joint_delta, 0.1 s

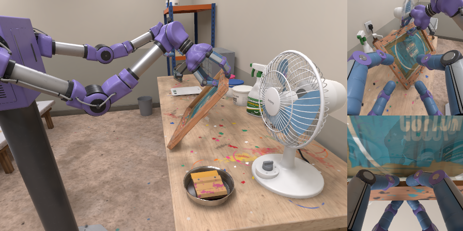R joints 49 -14 78 -4 -103 13, 837 -245 257, 63 -39 -67, 77 38 51, 36, tips 0 -29 176, 23 -7 174, -9 27 175, -27 9 175. L joints 68 16 42 123 -126 107, 794 199 344, 13 -93 -34, -66 -33 67, 70, tips 0 45 179, 45 0 179, 0 -45 179, -45 0 179. Camera 409 -1011 485, 24 88 -40, 96 -29 -6

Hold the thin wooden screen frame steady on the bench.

R476494536479586397485t496529481i471528479m529465474r535470474 L499500501500500500501t500500500i500500500m500500500r500500500
